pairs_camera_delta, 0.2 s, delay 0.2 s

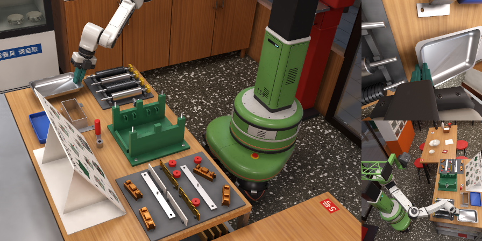R -450 -175 1961, -37 83 41, -77 -3 -64, 7. Base. Camera 1953, 6 -79 -61

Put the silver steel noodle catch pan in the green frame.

position x=+27 y=-82 z=-72 rotation rx=-0.3 ry=-0.2 rz=+0.4 grip=-7 | base forward=+0 left=+0 turn_left=+0.0
